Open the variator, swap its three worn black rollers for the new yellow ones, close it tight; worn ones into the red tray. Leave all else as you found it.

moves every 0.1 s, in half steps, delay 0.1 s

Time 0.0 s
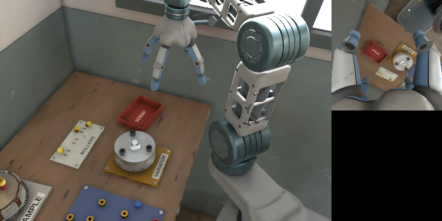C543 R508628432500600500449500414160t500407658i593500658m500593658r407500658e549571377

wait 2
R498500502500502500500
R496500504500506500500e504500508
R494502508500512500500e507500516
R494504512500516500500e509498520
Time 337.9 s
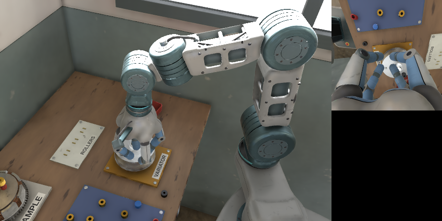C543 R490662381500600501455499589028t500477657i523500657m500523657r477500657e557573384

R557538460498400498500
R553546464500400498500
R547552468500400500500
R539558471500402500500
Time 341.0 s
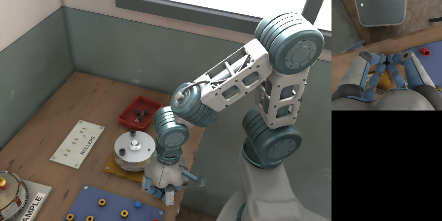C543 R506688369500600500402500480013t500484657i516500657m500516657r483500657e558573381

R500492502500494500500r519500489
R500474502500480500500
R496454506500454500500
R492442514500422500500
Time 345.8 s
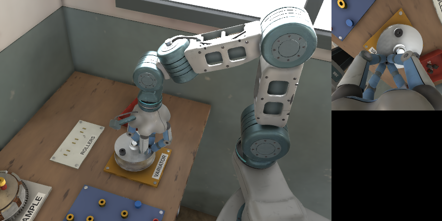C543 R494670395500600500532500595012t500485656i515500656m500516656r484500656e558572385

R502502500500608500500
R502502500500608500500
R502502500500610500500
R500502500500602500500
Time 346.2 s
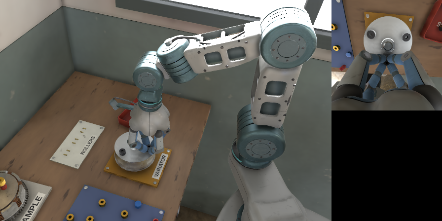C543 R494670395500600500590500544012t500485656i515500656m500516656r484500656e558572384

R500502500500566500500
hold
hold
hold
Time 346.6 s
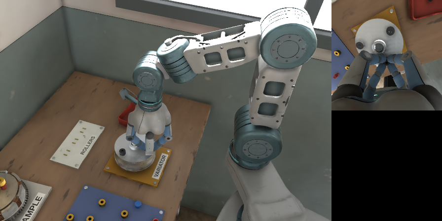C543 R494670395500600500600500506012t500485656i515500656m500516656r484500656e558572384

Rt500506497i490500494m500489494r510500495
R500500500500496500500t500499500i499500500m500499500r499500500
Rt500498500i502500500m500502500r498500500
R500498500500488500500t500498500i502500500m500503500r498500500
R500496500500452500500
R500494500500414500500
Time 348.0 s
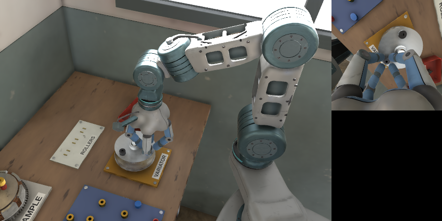C543 R494668395500600500489500599022t500479657i520500657m500521657r480500657e559572384

R500500500500390500500r499500500
R500500500500390498500
R500500500500388498500
R500500500500388500500
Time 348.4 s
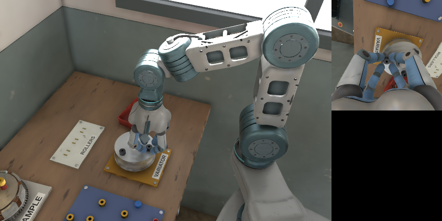C543 R494668395500600500421500562023t500479657i521500657m500521658r479500657e558572385

R500500500500390500500
R500500500500390500500
R500500500500390500500
R500500500500390500500
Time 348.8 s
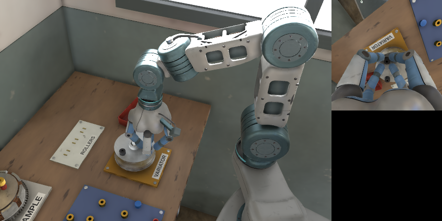C543 R494669395500600500400500496023t500479657i521500657m500521658r479500657e559572385

R500500500500390500500
R500500500500390500500
R500500500500390500500
R500500500502390500500
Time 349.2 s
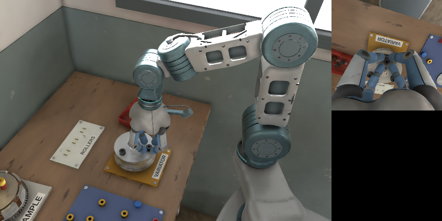C543 R494669395500600500432500426023t500479657i521500657m500521658r479500657e559572385

R500502500502388500500
R500502500500388500500
R500504500500390500500
R500504500500398500500
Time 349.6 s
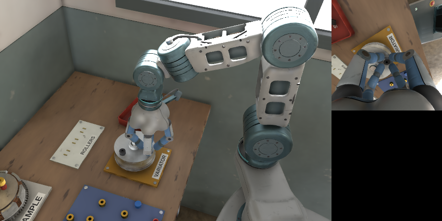C543 R494669395500600500516500401023t500479657i521500657m500521658r479500657e558573385

R502502500500434500500
R500500500500474500500
hold
hold
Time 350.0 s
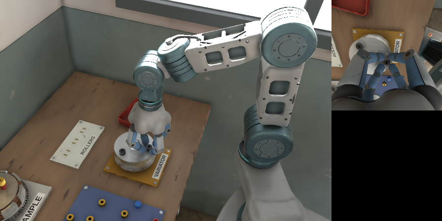C543 R494669395500600500552500415023t500479657i521500657m500521658r479500657e558573385

hold
Rt500505500i495500500m500495500r504500500
R500502500500502500500
R500502500500504500500t500505500i495500500m500495500r504500500
R500502500500512500500t500501500i499500500m500499500e504506504
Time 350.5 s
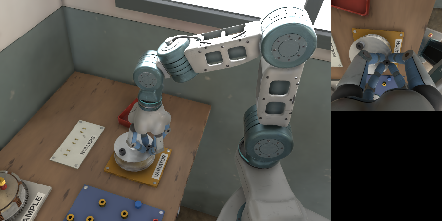C543 R494669395500600500552500414016t500483658i517500658m500518658r482500657e558573385

R500502500500546500500t500505497i492500496m500492496r507500497
R502502500500586500500t500510494i485500491m500484491r514500492
R500500500500606500500t500513492i480500488m500479487r520500488
R500500500500610500500i482500489m500480488r518500489
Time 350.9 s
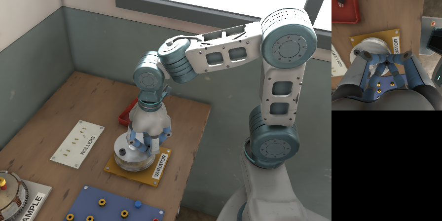C543 R494670395500600500522500402013t500484657i516500657m500516657r483500657e558573386

R500498500500612500500t500512494i482500490r518500490
R500498500500612500500m500481489
R500498500500610500500
R500498500500610500500
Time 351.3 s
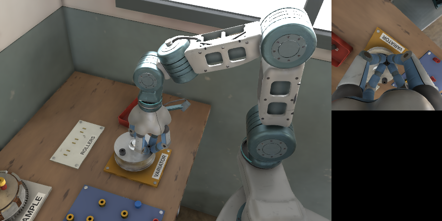C543 R494670395500600500446500416012t500485656i515500656m500516657r484500656e558573386

R500498500500612500500
R500498500500612500500
R500498502500610500500
R500498502500610500500
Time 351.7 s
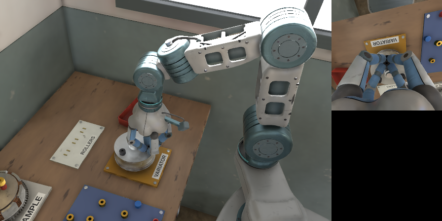C543 R494670395500600500400500490012t500485656i515500656m500516657r484500656e558573385

R500498502500610500500
R500498502500612500500
R500498500500612500500e504502504
R500498500500612500500
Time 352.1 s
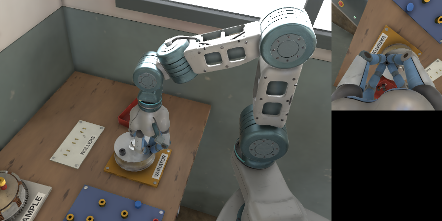C543 R494670395500600500417500556012t500485656i515500656m500516657r484500656e558573385

R502498502500610502500
R500498500500610500500
R502498500500610500500
R502498500500610500500
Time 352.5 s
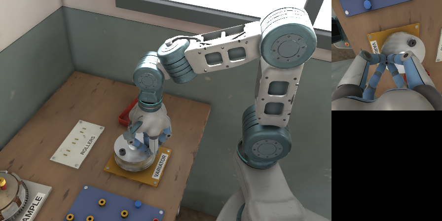C543 R494670395500600500482500598012t500485656i515500656m500516657r484500656e558573385

R502498500500612500500
R502498500500612500500
R502498500500610500500
R502498500500610500500
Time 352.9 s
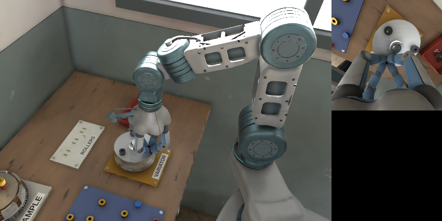C543 R494670395500600500558500581012t500485656i515500656m500516657r484500656e558572385

R500498500500612500500
R500498500500604500500e502500504
R500498500500566500500
R502498500500526500500
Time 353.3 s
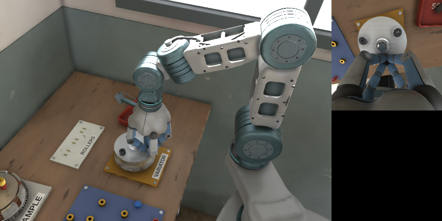C543 R494670395500600500599500517012t500485656i515500656m500516657r484500656e558572384

hold
Rt500508496i488500494m500487493r512500494
hold
Rt500504498i494500497m500493497r506500497
R500496500500498500500t500501500i499500500m500499500r501500500
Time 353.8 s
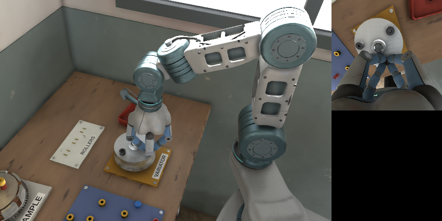C543 R494670395500600500600500506013t500484657i515500657m500516657r484500656e558572385

R500496500500496500500t500498500i502500500m500502500r498500500
R500494500500496500500t500497500i503500500m500503500r497500500
R500494500500474500500i502500499m500502499r498500499
R500494500500432500500
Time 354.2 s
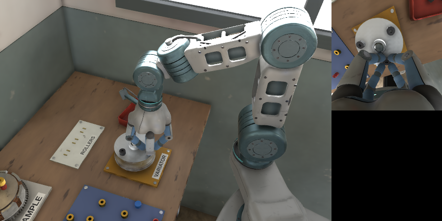C543 R494669395500600500600500509018t500481657i518500657m500518657r481500657e558572385

R500496500500400500500t500499500i502500500m500501500
R500498500500390500500m500502501r499500501
R500500500500390500500t500499501i502500501
R500500500500390500500r499500501
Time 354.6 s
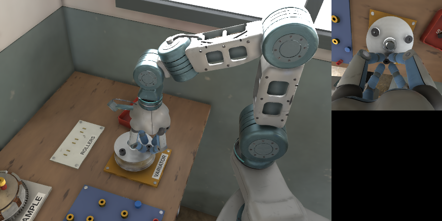C543 R494669395500600500571500571021t500480657i520500657m500520657r480500657e559572385

R500500500500388500500t500499500m500501500
R500500500500388500500t500499500
R500500500500390500500
R500500500500390500500
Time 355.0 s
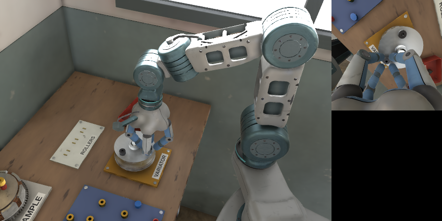C543 R494669395500600500499500600023t500479657i521500657m500521657r479500657e559572385

R500500500500388500500
R500500500500388500500
R500500500500390500500
R500500500500390500500
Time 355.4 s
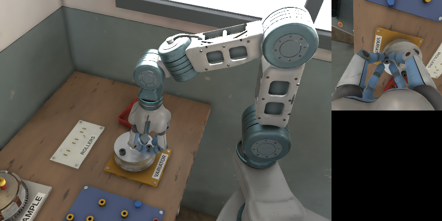C543 R494669395500600500421500561023t500479658i521500657m500521657r479500657e559573385

R500498500500388500500
R500498500502388500500
R500500498502390500500
R500500498500390500500
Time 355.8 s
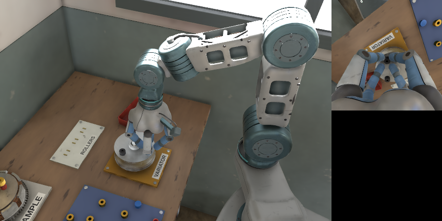C543 R494668395500600500401500486023t500479658i521500657m500521657r479500657e559573385

R500500500500390498500
R500500502500388500500
R500500500500388500500
R500500500500390500500
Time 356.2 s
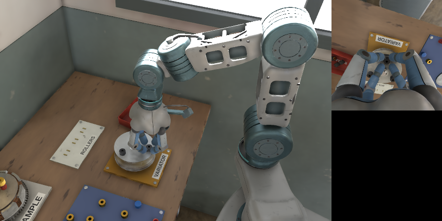C543 R494668395500600500441500419023t500479658i521500657m500521657r479500657e559573385

R500500500502390500500
R500502500500388500500
R500504500500388500500
R500506500500390500500
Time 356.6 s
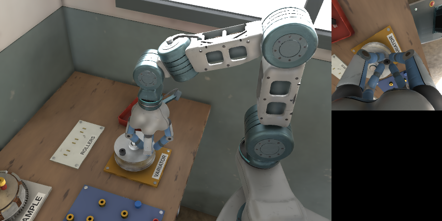C543 R494669395500600500507500400023t500479658i521500657m500521657r479500657e559573386

R500504500500414500500
R500502500500456500500
R500500500
hold
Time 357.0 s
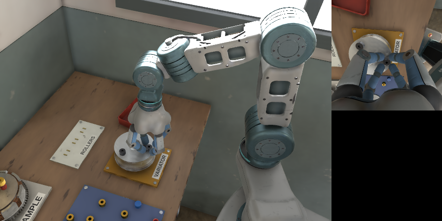C543 R494670395500600500553500415023t500479658i521500657m500521657r479500657e558573386

hold
Rt500505500i495500500m500495500r504500500
R500502500500502500500
R500502500500504500500t500505500i495500500m500495500r505500500
R500502500500512500500t500501499i498500499m500498499r501500499
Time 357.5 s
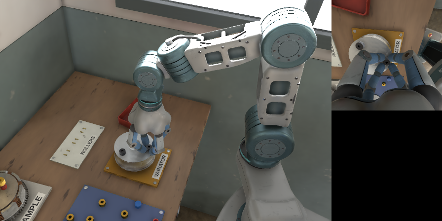C543 R494670395500600500553500415017t500482658i518500657m500518658r482500657e558573386

R500500500500546500500t500506496i491500495m500491495r509500495
R500500500500584500500t500510494i484500491m500484491r516500491
R500500500500606500500t500513493i481500489m500480489r520500489
R500500500500612500500e504504504
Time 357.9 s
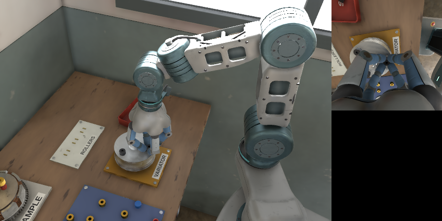C543 R494670395500600500523500403013t500484656i516500657m500516657r483500656e558573386

R500498500500612500500m500482490r518500490
R500498500500610500500
R500500500500610500500
R500498500500612500500
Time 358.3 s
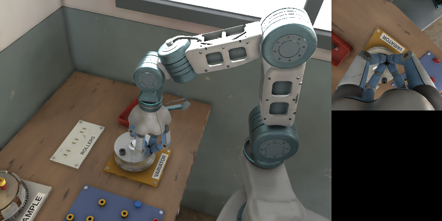C543 R494670395500600500439500421012t500484656i515500656m500516657r484500656e559573386

R500498500500612500500
R500498500500610500500
R500498502500610500500
R500498502500612500500
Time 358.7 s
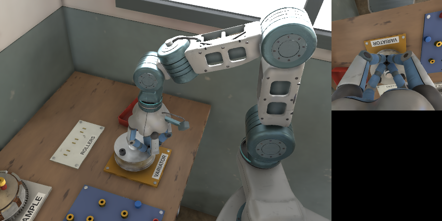C543 R494670395500600500402500479012t500485656i515500656m500516657r484500656e558573386

R500498500500612500500
R500498502500612500500
R500498502500610500500
R500498500500610500500
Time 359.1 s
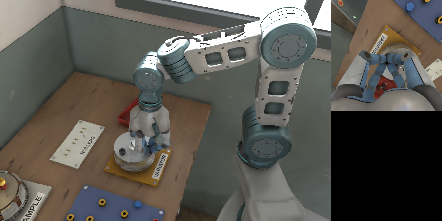C543 R494670395500600500423500563012t500484656i515500656m500516657r484500656e558573385

R500498500500612500500
R502498502500612500500e504502504
R502498500500610500500
R502498500500610502500
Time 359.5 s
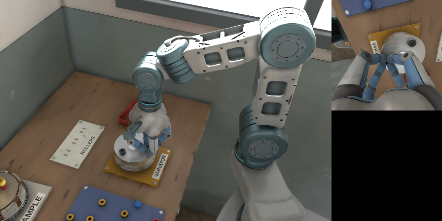C543 R494670395501600500482500598012t500484656i515500656m500516657r484500656e558573385

R500498500500612500500t500511495
R502498500500612500500
R502498500500610500500
R502498500500610500500
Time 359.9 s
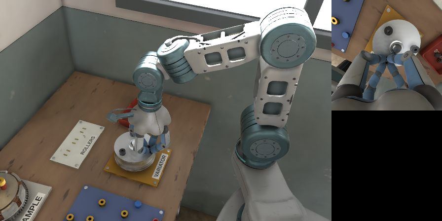C543 R494670395500600500558500582012t500484656i515500656m500516657r484500656e558573385

R500498500500610500500
R500498500500604500500
R500498500500568500500
hold
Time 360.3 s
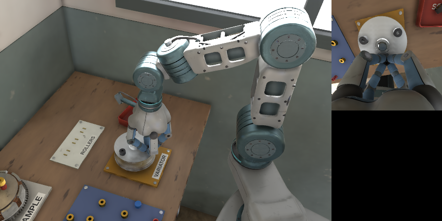C543 R494670395500600500598500518012t500484656i515500656m500516657r484500656e558572384

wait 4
R500496500
hold
hold
Rt500505497i491500495m500490495r509500495
R500494500500498500500t500499500i499500500m500499500r499500500
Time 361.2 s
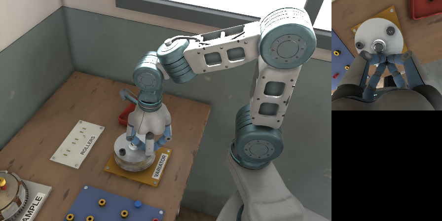C543 R494670395500600500600500507012t500484657i515500656m500516657r484500656e558572384

R500494500500496500500t500498500i502500500m500502500r498500500
R500492498500488500500t500497500i503500500m500503500r497500500
R500492498500454500500
R500496500500416500500t500499500r499500500
